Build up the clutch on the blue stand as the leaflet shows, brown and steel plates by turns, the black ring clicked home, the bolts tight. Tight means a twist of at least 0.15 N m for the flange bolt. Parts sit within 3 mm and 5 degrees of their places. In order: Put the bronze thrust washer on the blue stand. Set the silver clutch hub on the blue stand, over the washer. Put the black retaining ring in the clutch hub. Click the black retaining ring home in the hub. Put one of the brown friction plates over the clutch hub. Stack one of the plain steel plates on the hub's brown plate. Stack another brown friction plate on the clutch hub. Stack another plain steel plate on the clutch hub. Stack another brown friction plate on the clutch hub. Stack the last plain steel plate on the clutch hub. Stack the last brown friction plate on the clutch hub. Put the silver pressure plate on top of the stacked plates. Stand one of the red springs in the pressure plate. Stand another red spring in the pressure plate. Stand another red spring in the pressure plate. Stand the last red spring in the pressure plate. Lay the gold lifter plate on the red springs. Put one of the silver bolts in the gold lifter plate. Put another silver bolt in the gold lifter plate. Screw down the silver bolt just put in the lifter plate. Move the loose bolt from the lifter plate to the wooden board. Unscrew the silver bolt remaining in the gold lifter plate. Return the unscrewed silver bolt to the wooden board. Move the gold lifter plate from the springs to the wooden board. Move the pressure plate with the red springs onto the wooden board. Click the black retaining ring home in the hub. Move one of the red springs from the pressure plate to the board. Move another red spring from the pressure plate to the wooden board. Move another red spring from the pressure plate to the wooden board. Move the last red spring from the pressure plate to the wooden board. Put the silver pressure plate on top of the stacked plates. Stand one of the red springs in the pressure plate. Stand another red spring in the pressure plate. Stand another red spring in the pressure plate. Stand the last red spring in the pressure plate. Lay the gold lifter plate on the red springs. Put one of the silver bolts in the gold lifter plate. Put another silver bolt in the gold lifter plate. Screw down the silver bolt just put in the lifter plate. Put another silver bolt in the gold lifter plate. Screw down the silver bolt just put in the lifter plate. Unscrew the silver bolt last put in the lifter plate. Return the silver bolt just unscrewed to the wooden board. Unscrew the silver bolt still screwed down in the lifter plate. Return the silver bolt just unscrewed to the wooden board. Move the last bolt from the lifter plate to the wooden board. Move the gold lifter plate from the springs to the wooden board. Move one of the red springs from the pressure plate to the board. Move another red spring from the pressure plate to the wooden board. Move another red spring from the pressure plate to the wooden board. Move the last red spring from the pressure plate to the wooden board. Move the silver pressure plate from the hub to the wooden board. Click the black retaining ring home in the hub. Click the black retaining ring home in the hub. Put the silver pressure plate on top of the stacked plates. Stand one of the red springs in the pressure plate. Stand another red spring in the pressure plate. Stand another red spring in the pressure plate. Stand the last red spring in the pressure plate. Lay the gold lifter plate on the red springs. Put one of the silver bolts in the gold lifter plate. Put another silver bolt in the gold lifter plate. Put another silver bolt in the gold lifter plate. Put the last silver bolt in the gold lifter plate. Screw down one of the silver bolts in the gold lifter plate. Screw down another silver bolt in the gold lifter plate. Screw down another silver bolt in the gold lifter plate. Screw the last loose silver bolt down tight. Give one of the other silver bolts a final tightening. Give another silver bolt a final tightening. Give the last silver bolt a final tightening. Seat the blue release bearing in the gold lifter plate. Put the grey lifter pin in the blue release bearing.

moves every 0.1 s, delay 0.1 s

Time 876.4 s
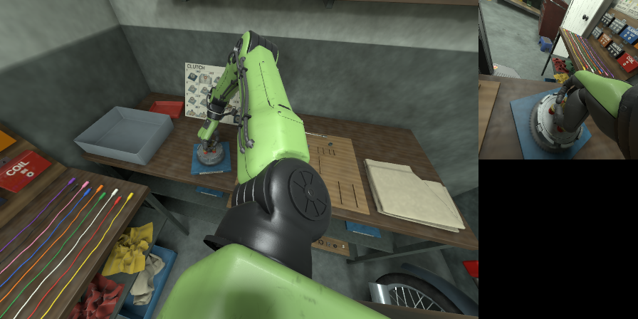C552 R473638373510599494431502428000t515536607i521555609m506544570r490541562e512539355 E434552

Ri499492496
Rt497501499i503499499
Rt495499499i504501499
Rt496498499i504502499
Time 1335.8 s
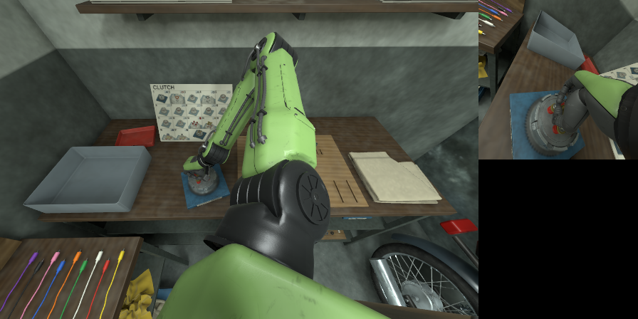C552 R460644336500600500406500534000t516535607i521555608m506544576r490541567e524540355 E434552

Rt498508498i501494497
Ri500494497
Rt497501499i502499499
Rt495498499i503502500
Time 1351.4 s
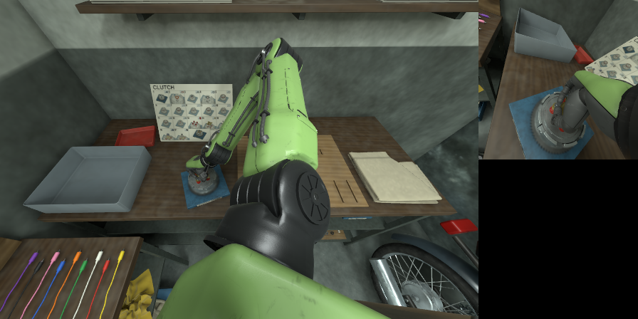C552 R460645336494599487415501552002t518534606i519557608m506544570r490540562e527543355 E434552

hold
Ri501494497m500500497r500501497
hold
R500499500i501495497m500500497r500501497
R500498500
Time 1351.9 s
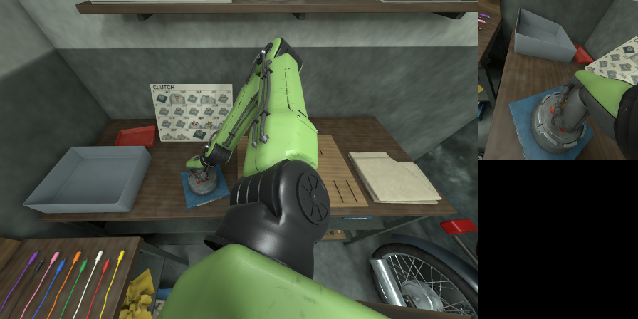C552 R460645336494599487415501552002t517534606i519557608m506544566r490541558e527543355 E434552

R500497500i501494497m500500497r500501498
R500497499m500501498
Rr500502499
Rt501504498
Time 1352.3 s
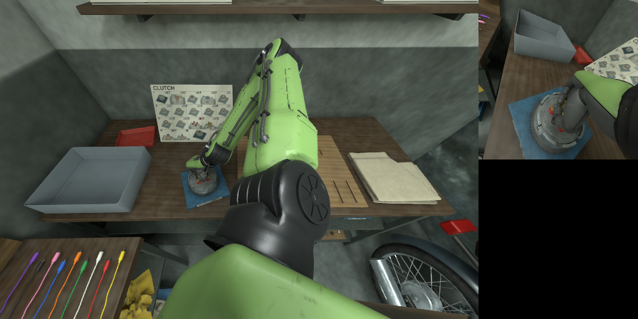C552 R460645336494599488415501552001t517534606i519556608m506544563r490542556e528543355 E434552

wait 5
Rt500502499i500497499
Rt500500499i500499500
Rt500498500i500502500
Rt500497501i500503500
R500500500t500495501i499505500
Rt500498500i499505500m500499503r500499502
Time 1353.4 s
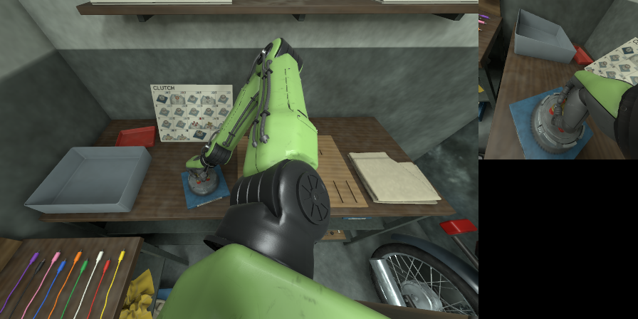C552 R460645336494599487415501552003t517533606i519557608m506545563r490543556e528543355 E434552

Rm500499507r500499505
Ri500502500m500498507r500499505
Rm500499507r500499505
Rm500500502r500499505
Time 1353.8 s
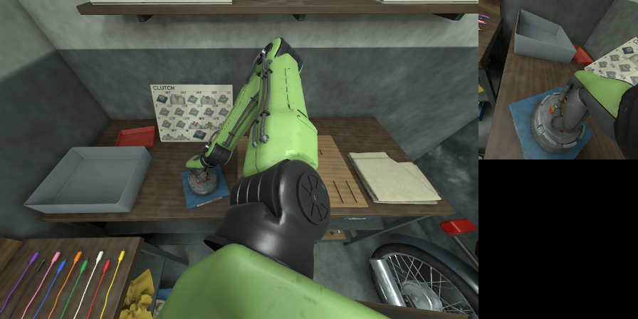C552 R460645336494599487415501552007t517531606i518562608m506544569r490542560e527543355 E434552

Rm500501503r500499504
Rm500500502r500499503
Rm500500502r500499502
R500499500m500500501
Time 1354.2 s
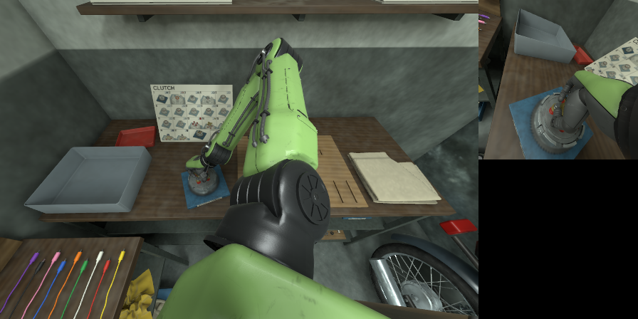C552 R460645336494599488415501552007t517531606i518562608m506543573r490541565e527543355 E434552

R500496500e500496500
R500494500e500495500
hold
hold
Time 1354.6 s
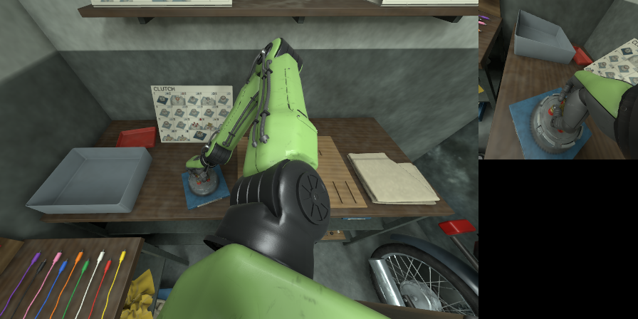C552 R460645336494599488415501552007t517531606i518562608m506543574r490540566e527543355 E434552

hold
R500499500503502497500t501501500i500498499
R501499500506504494500t501504499i501496498m500500498r500500498
R499500498507505493500t500501500i500499500m500500501r499500500
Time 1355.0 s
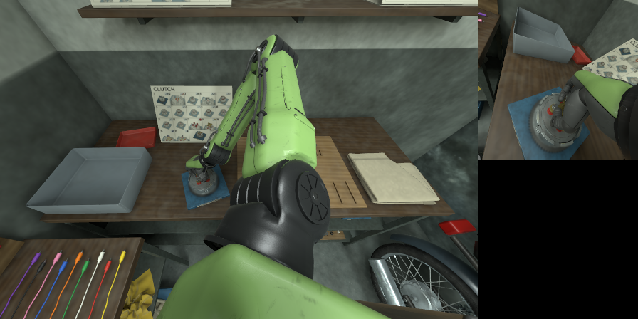C552 R460645336496599491416502554006t517531606i518562608m506543574r490540566e524541355 E434552

R498501498507505495500r500500501
R499502498505507497500r500500501
R501502499503509500500
R501502499501510502500
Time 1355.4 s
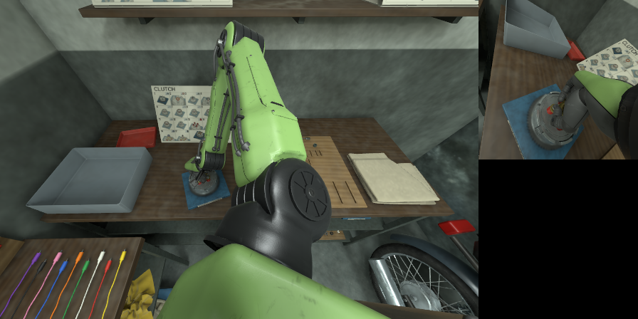C552 R460645336502600499421502562005t517532606i518561608m507543574r490540566e504535353 E434552

R501502499500510503500
R501502500500510503500
R501502500499509503500
R500502500499505502500
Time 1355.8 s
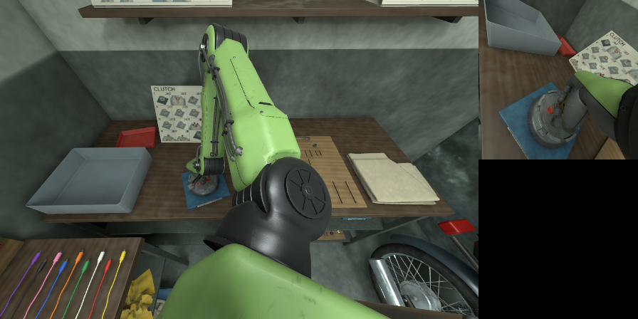C552 R460646336497600499432498573005t517532606i518561608m507543574r490540566e495535352 E434552

hold
R500500500
hold
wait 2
R500500499501501500500t500504500i500496500
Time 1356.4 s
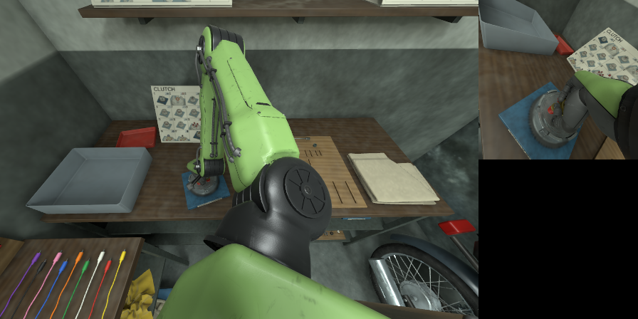C552 R460646336496600499434498575005t517532606i518561608m507543574r490540566e493535351 E434552

Rt500505500i500495500
R500500500500500500500
Ri500495500
Rt500497500i500497500
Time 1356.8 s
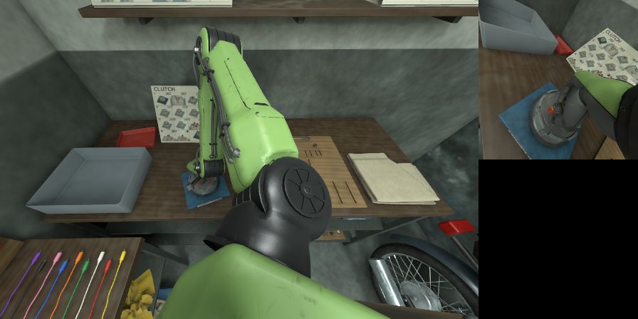C552 R460646336496600499434498575000t517536606i518557608m507543574r490540566e492536351 E434552

Rt500499499i500498499m500500499
Rt501502498i501497498m500500497r500500497
Ri501497498
Rt501504499i501496498m500500497r500500497
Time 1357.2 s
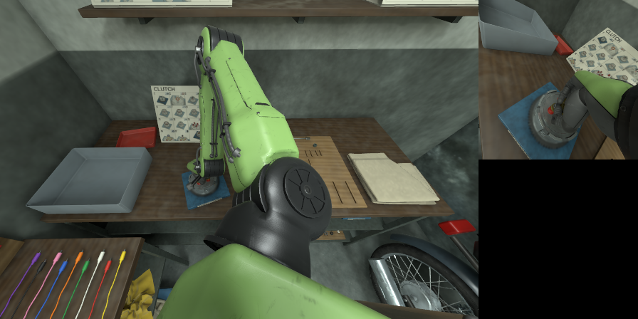C552 R460646336496600499434498575000t517535606i519555608m507543573r490540565e493536351 E434552

Rm500500497r500500497
Rt500505498i500495497m500500497r500500497
Rt500506497i501494497m500500497r500500497
Rt500505498m500500497r500501497
